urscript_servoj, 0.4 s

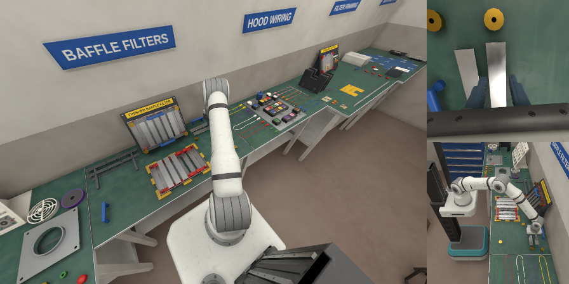R joints 28 60 73 0 48 -118, 646 -307 30, -1 1 -100, -100 0 1, 36. Torso joints 543. Base. Camera -12 107 769, 53 -36 -77, -56 -83 0
servoj([0.4842, 1.0540, 1.2657, 0.0028, 0.8299, -2.0539])
rq_move(173)
set_torso([0.543])
set_base([0.000, 0.000, 0.0000])

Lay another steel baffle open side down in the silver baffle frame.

servoj([0.4825, 1.0690, 1.2592, 0.0030, 0.8220, -2.0117])
